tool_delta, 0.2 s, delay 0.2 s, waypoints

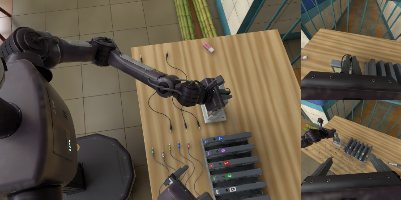R 124 658 21, 52 73 44, 67 -3 -74, 110. L 291 898 362, 79 57 22, 26 0 -96, 6. Base. Camera 1141, 0 93 36, 100 0 0

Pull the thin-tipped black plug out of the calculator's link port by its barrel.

R500500500500500500500 L511499494499500500494 B501500500
